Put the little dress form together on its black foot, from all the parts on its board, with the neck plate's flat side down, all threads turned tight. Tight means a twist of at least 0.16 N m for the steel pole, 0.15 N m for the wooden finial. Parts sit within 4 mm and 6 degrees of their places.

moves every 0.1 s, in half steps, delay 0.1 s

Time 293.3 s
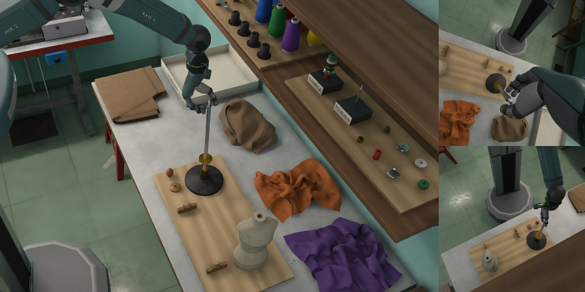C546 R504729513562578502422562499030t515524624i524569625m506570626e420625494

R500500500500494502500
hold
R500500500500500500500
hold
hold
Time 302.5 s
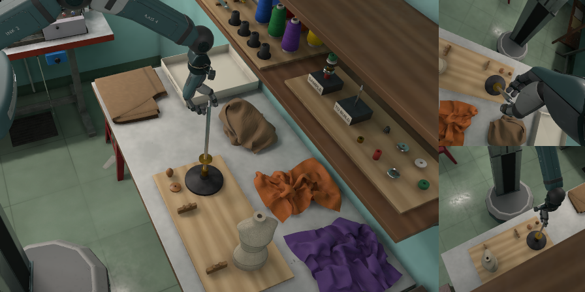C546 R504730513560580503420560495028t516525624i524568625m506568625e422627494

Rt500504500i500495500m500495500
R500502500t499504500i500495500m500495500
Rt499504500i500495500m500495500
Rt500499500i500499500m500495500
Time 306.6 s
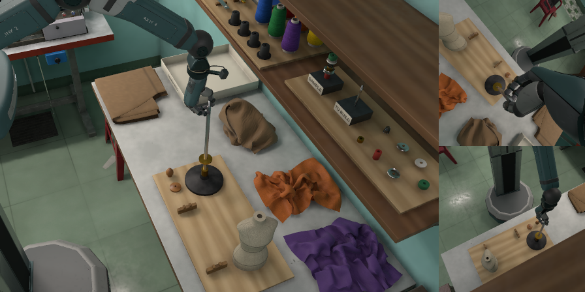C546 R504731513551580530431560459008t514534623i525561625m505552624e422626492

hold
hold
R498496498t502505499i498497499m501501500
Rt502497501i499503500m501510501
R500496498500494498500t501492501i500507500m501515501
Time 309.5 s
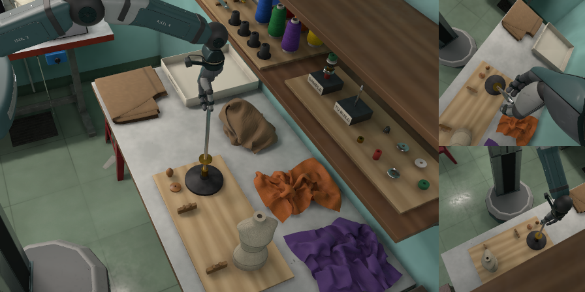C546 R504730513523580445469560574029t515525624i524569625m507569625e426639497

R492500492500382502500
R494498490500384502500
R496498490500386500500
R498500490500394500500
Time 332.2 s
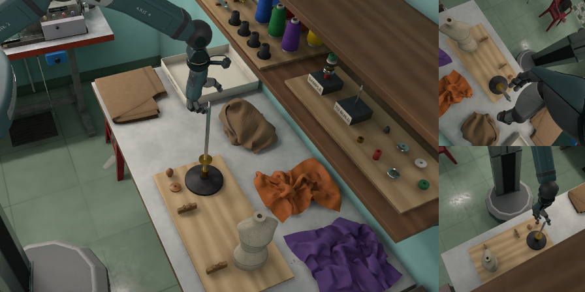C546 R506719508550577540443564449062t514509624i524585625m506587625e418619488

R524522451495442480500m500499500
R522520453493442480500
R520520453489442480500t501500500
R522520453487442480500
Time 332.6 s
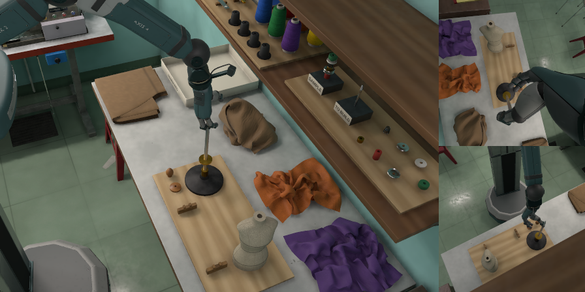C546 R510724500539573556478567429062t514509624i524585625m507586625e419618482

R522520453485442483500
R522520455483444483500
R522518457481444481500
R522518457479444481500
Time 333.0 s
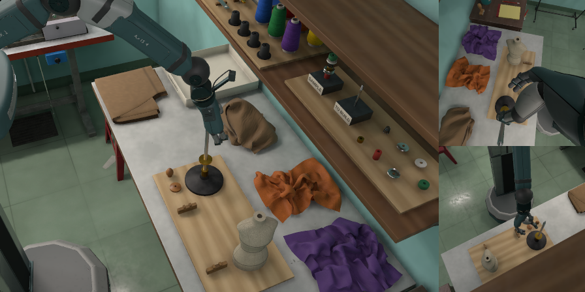C546 R514728491524575562517559421062t515509624i524585625m506586625e421621477

R520518459477446483500
R520518459475446483500
R521516461473446483500
R521516461471448483500
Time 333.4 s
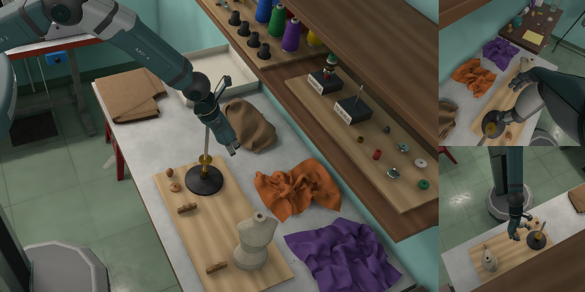C546 R518732482511583555554542427062t515509624i524585625m506586625e423624473

R521514463469448483500
R519516463467448485500
R517516465467450485500
R517516465465452485500
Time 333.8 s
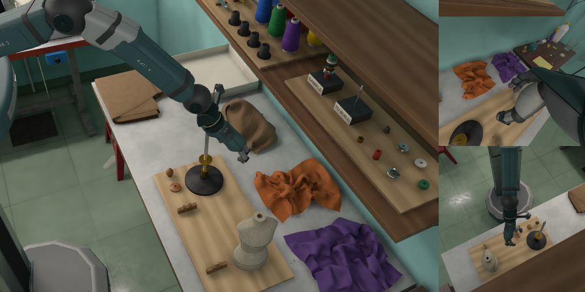C546 R522735474502592538582520446062t515509624i524585625m506586625e425627469

R517516465463452485500
R517518465464452487500
R517516467462454487500
R517518467460454488500
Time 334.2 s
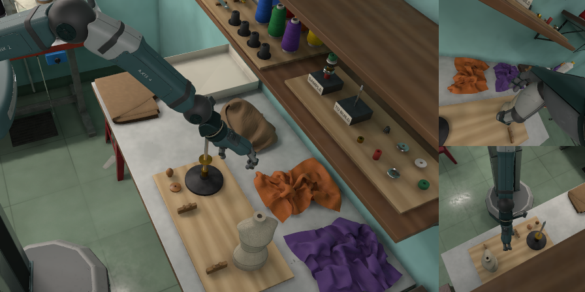C546 R526739466503599515597501474062t515509624i524585625m506586625e427631467

R515518467458454488500
R513518467458456488500
R513518467458458488500
R515518467456460488500
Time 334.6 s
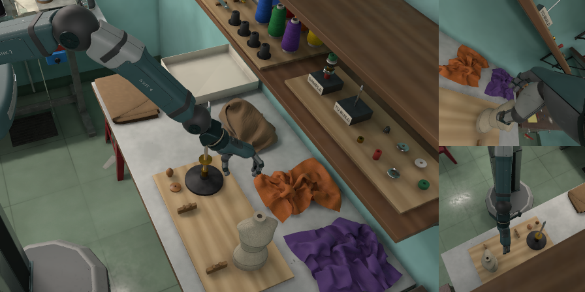C546 R529743458511598487599490508062t515509624i524585625m506586625e428635465

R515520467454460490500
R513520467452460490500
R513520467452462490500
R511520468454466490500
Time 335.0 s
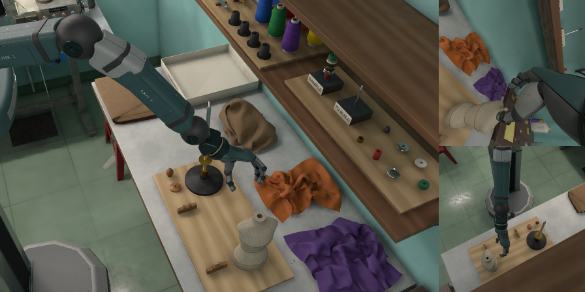C546 R533746451526588461592490539062t515509624i524585625m506586625e430639464

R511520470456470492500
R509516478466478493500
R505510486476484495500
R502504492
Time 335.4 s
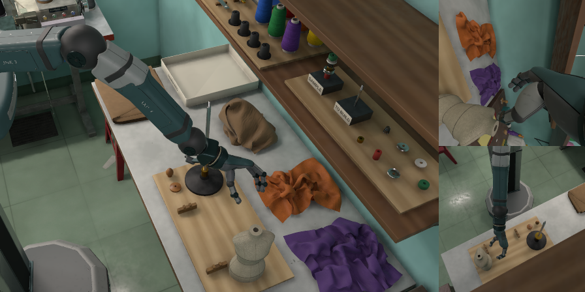C546 R535749445540573445582499557062t515509624i524585625m506586625e432645462

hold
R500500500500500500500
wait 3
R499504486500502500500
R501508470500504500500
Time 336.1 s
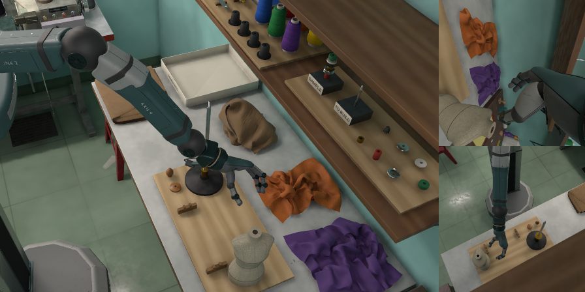C546 R536750444542571443581500559062t515509624i524585625m506586625e432646462

R502514454500506500500
R502518446500508500500
R502518444500508500500
R502520446500508500500
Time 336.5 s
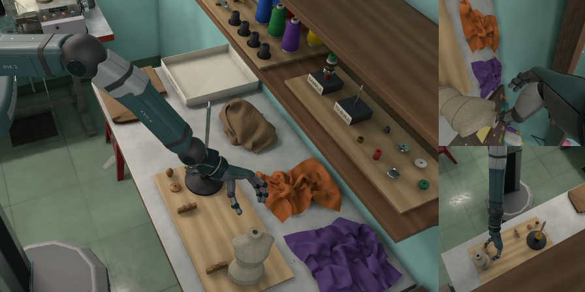C546 R536752436539571441583500556062t515509624i524585625m506586625e432649458

R506520450500506500500
R506522458500506500500
R509522466
R509522476500504500500
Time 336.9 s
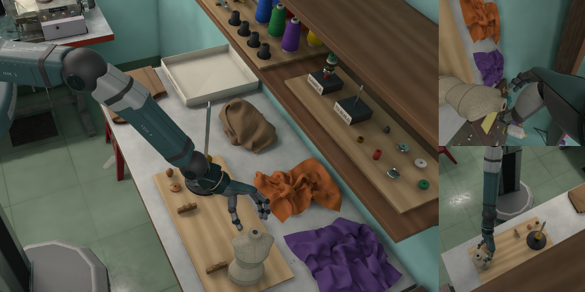C546 R537756426536571440586500551062t515509624i524585625m506586625e432655454

R509522482
R509518484
R506512490
hold
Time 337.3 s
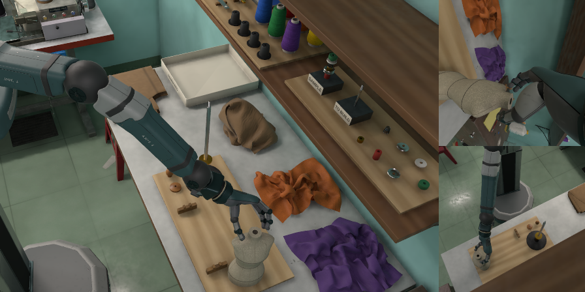C546 R539761422535571439587500550062t515509624i524585625m506586625e433662452

R500498500500500498500
hold
hold
hold
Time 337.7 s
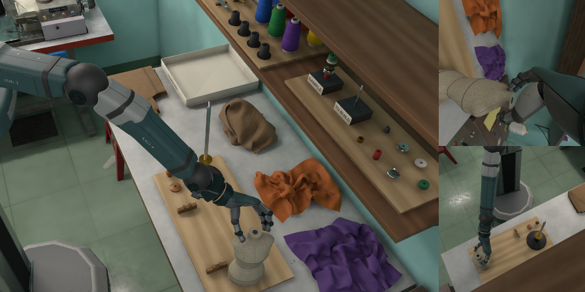C546 R539761421535571439587500549062t515509624i524585625m506586625e433663452

Rt500505500i499495500m500495500
hold
Rt500505500i500495500m500495500
Rt500504500i500495500m500495500
Rt500504500i500495500m500495500
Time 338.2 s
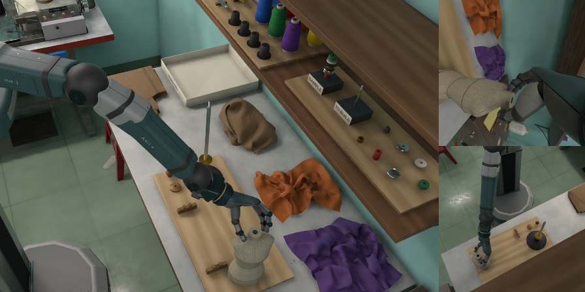C546 R539761421535571439587500549052t515513624i524580625m506581625e433663452

Rt500504500i500495500m500495500
Rt500504500i500495500m500495500
Rt500504500i500495500m500495500
Rt500504500i500495500m500495500
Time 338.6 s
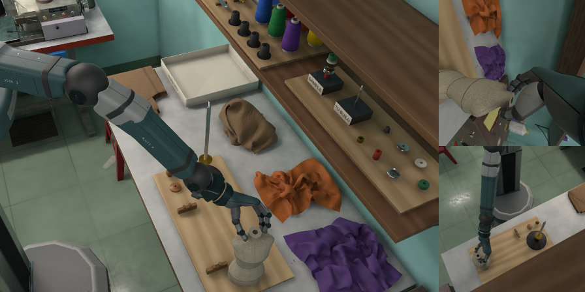C546 R539761421535571439587500549041t516518624i524574625m506574625e433663452

Rt500504500i500495500m500495500
Rt500504500i500500499m500495500
Rt500499500i500501500m500495500
Rt500506499i500496499m500497499
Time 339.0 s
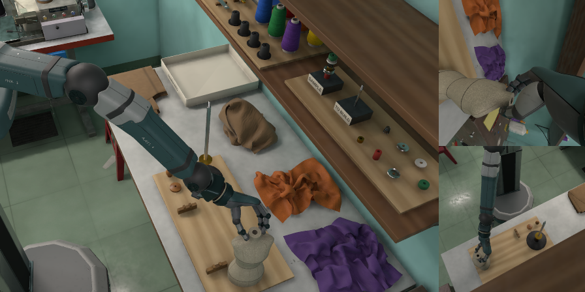C546 R539761421535571439587500549035t516520625i524571625m506569626e433663452

Rt501521495i499488498m500491496
Rt503535488i498482495m499485493
hold
R500492500t503534488i498483495m499484494
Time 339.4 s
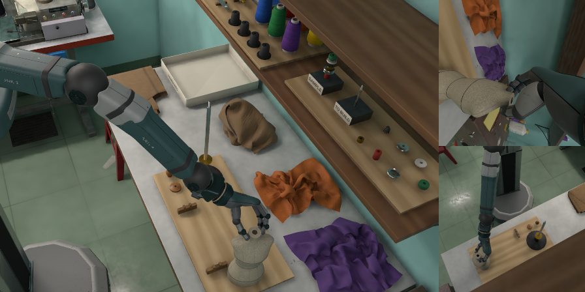C546 R539761421535571439587500549031t515523624i524569625m506568625e433663452

R500480500i498482495
R502456498t503536487i497481495m500483493
R500432498t504537486i497480494m499482492
R500412500m499482492
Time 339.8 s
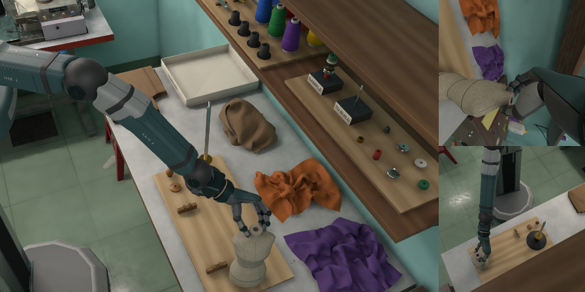C546 R539756421535571439587500549030t515523624i524569625m507568625e432659452

R498408500
R500422500
R500444498
R500468498
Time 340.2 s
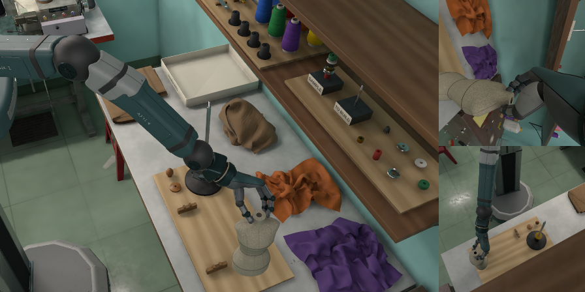C546 R539739421535571439587500550030t516523624i524569625m506568625e430645453

R500484498
hold
hold
hold
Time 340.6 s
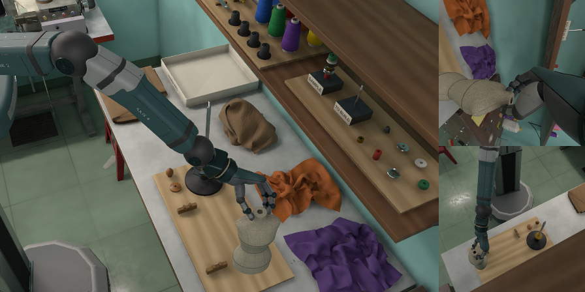C546 R539736421535571439587500549030t516523624i524569625m506568625e429643453

hold
R498484504
R496468508
R494444512500498500500
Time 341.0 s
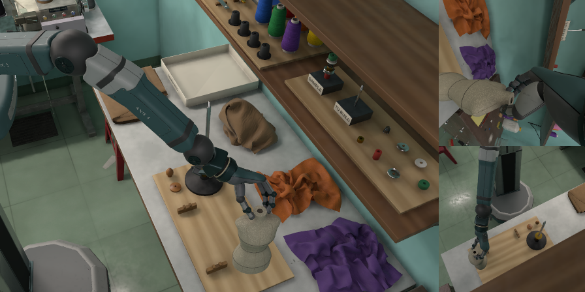C546 R539735421535571439587500550030t516523624i524569625m506568625e429642453

R493428516
R491408520502498502500
R489396524502498502500
R489388526
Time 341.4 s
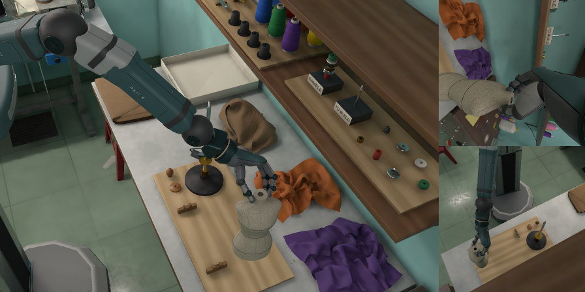C546 R538719425535572440586500551030t516523624i524569625m506568625e425631455

R489386526502498502500
R491386524502498502500
R489386524502498502500
R489386526
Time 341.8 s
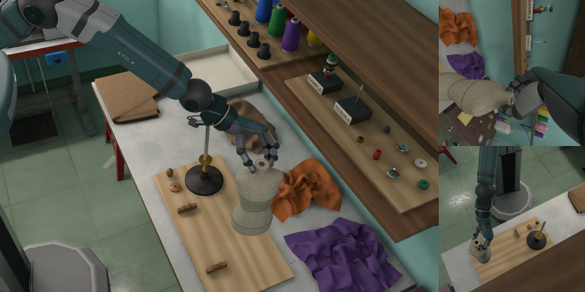C546 R536696431536573441585500552030t516523624i524569625m506568625e417617458

R487388531500496502500
R484394541500494502500
R480400551500494500500
R474410565502492500500
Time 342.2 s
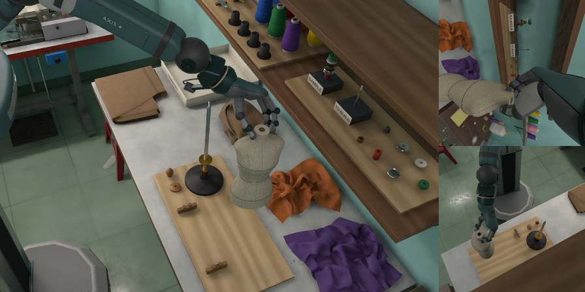C546 R533674438537573443584501555030t516523624i524569625m506568625e409607462

R469422579502490502500t502537485
R465442589500488502500
R462458600500484500500
R460476604500484500500
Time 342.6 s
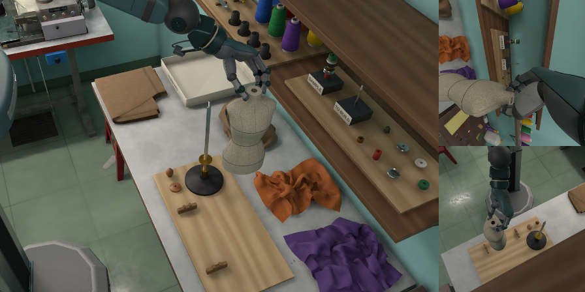C546 R526660454541574446579501562030t515523624i524569625m506568625e399598468

R458488606500484500500
R458498608500482502500
R458500610500482502500
R458500610500482500500
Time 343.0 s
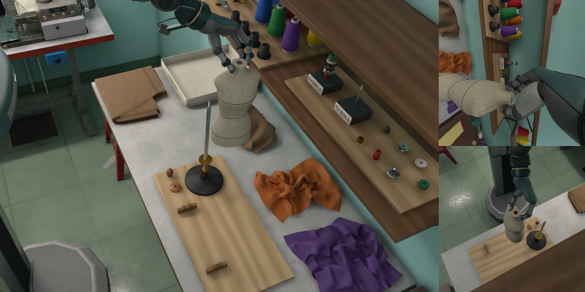C546 R518658476548574452570501571030t515523624i524569625m506568625e391593473

R458500610500482500500
R458500608500480500500
R460500604500482500500
R463500593500484500500
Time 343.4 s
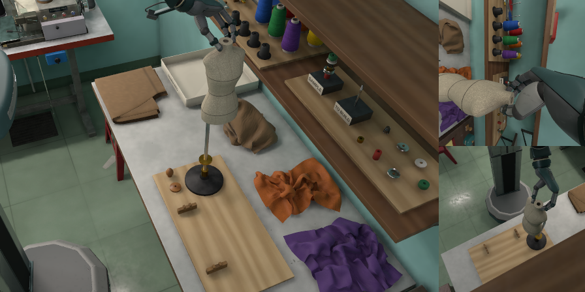C546 R510658498554573459560501580030t515523624i524569625m506568625e385590478

R469500579500486502500
R476500557500490502500
R485500539500494500500
R493498520t503536486i497479493
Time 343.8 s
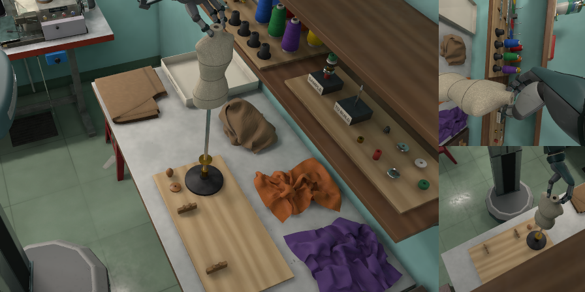C546 R504659512557574464553501585030t515523624i524569625m506568625e382589481

R496498508500498500500
hold
hold
hold
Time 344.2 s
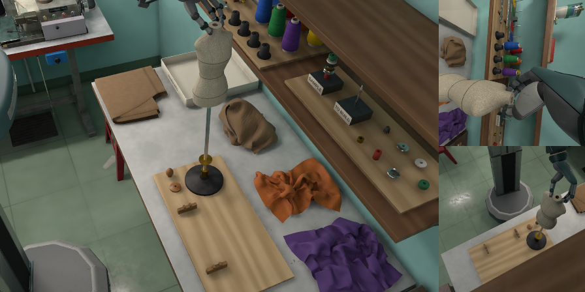C546 R504659514557574465551501586030t515523624i524569625m506568625e381589482

R498510502
R496522504502500498500
R496530504
R496530502
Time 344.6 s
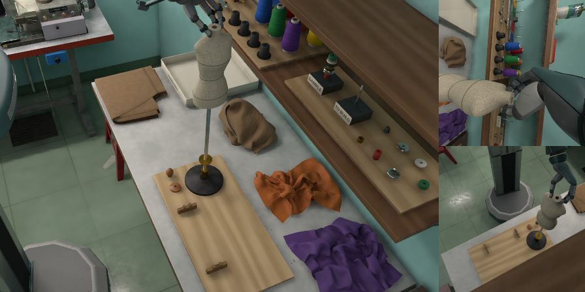C546 R503662514558574465551500586030t515523624i524569625m506568625e382589482

R498532500
R498534500
R500538500
R500542500
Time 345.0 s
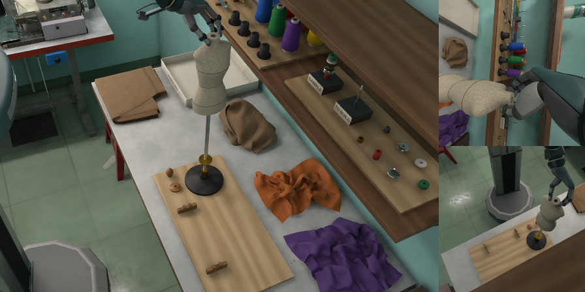C546 R503669515558574466551500586030t515523624i524569625m506568625e384590482

R500554498
R500562496
R500566496
R500568498
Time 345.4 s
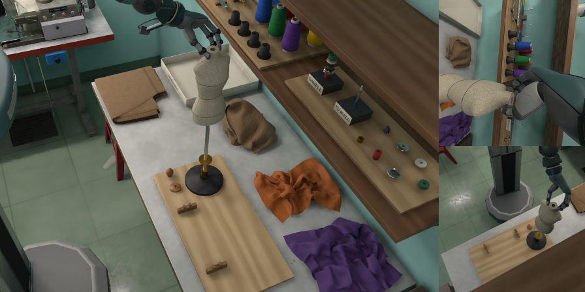C546 R503680514558574465552500586030t515523624i524569625m506568625e388592484

R500574498
R500580498
R500584500500500500500
R500586500
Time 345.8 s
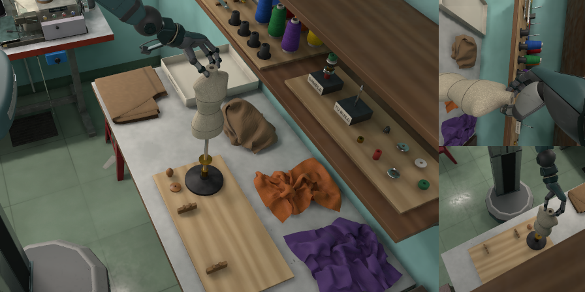C546 R504696514558574465552500586030t515523624i524569625m506568625e396597486

R500588500
R500588500
R498588500
R498584500
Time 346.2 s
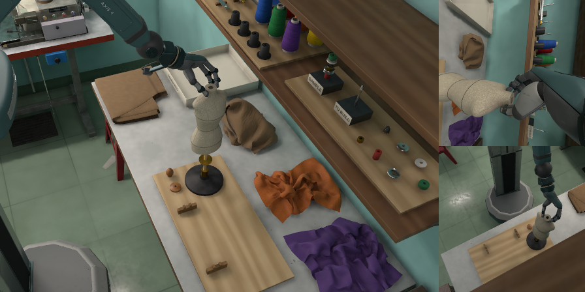C546 R504714514558574465552500586030t515523624i524569625m506568625e405605489

R500572500
R500556500
R498538500
R498526500
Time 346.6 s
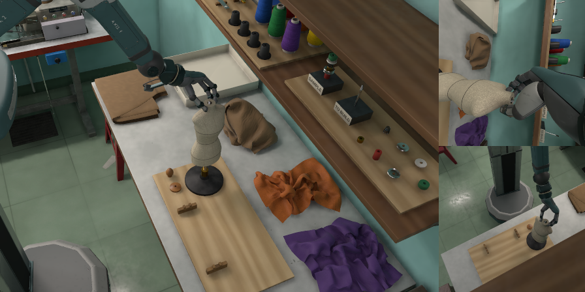C546 R504728514558574465552500586030t515523624i524569625m506568625e413613491

hold
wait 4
R500500500t502519495i498489497m500491497
Rt499500500i500499500m500499500
Rt500498500i500502500m500502500
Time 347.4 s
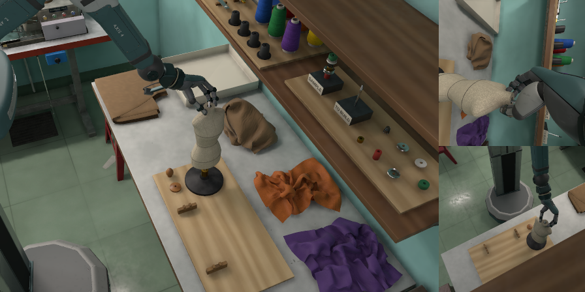C546 R504731514558574465552500586031t515522624i524569625m506568625e415616492

Rt500497500i500504500m500504500
Rt500492500i500511500m500511500
Rt500488500i500514500m500514500
Rt500492500i500509500m500510500
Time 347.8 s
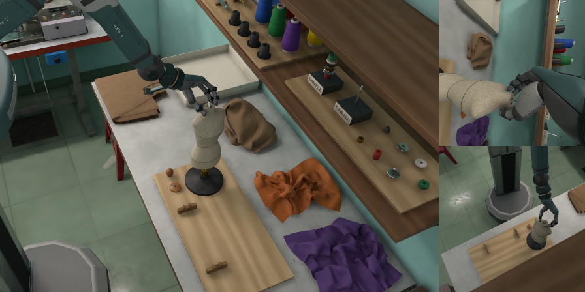C546 R504731514558574465552500586045t515516624i524577626m506575626e415616492

Rt500497500i500503500
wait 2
R496494502m501500500
R486484509500498500500
R475468515500496500500
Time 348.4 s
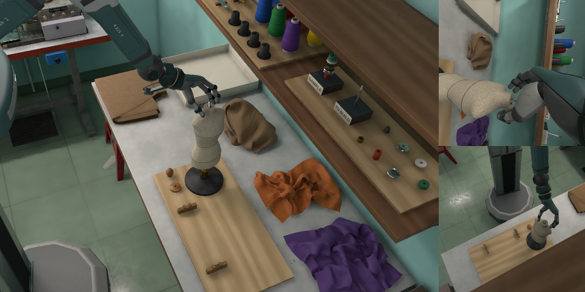C546 R503730514558574465552500586057t515511624i524582626m506583625e414615492

R465456521500494500500
R465454521500494500500
R471462517
R482478509500498502500
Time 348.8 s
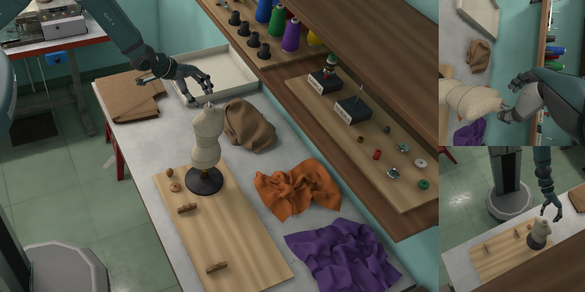C546 R497723518559574467549500587057t515511624i524582626m507583625e408608492

R492490504
hold
hold
hold
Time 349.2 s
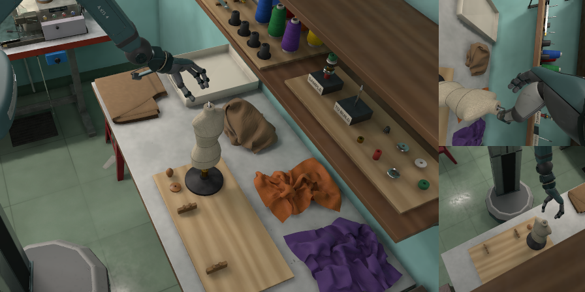C546 R495720519559574468548500588057t515511624i524582626m507583625e405606492

hold
Ri499501500m500499500
Rt501495501i498507501m499488496
Rt500487501i495515501m498470480
Rt500481499i494517499m499465461
Rt500482498i494515497m501475457
Ri496509497m501490470
